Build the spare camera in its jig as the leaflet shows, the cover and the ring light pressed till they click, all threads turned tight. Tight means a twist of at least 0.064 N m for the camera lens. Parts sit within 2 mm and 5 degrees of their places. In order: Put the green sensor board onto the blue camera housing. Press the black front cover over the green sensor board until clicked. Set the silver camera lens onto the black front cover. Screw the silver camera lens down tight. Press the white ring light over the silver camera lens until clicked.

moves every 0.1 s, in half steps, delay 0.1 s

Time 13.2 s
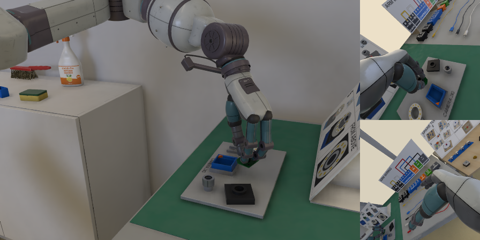C522 R431535270566536566556536425119t521486652i530630654m506630655e311599259 L535588411500600501459499591007t521457653i534432655m509429654e456509519

L482500514500560503500e515534496
L482500514500560503500e519532492
L481502516500562503500e521528488
L481502516500562503500e529530482
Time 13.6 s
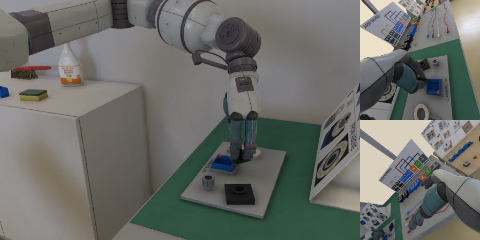C522 R431535270566536566556536425119t521486652i530630654m506630655e311599259 L532588414501600501499499600007t521457653i534432655m509429654e458515519

L482500514500562503500
L482500514502560501500
L482502514503558502500
L483504512503552502500
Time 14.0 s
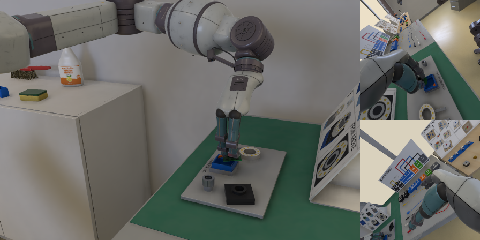C522 R431535270566536566556536425119t521486652i530630654m506630655e311599259 L527588418501600500544499590007t521457653i534432655m509429654e463521515

L487504510503546502500
L490506507502534501500
L494508505502522501500
L496510502502512501500
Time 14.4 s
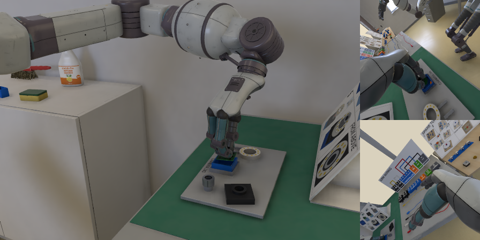C522 R431535270566536566556536425119t521486652i530630654m506630655e311599259 L526589419501600500564499577007t521457653i534432655m509429654e466523512

Lt501491498i499505498m500503499
hold
hold
hold
